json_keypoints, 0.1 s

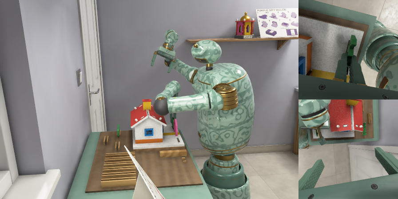R 353 -226 1199, 38 28 -88, 89 14 42, 110. L 299 -100 885, 0 -1 -100, -100 2 0, 7. Base. Camera 566 1457 1479, -8 -96 -28, -100 9 -3
{"right": {"points": [307.5, -260.2, 1305.4, 294.6, -235.5, 1171.9, 410.5, -217.5, 1227.0]}, "left": {"points": [299.0, -98.7, 1005.4, 285.3, -99.4, 885.4, 312.6, -99.9, 885.4]}, "base": [0.0, 0.0, 0.000]}

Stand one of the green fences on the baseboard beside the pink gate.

{"right": {"points": [307.7, -260.0, 1305.4, 294.6, -235.4, 1171.8, 410.9, -217.3, 1227.0]}, "left": {"points": [300.3, -98.8, 990.9, 286.4, -98.5, 871.0, 313.8, -98.8, 870.9]}, "base": [0.1, -0.1, 0.000]}
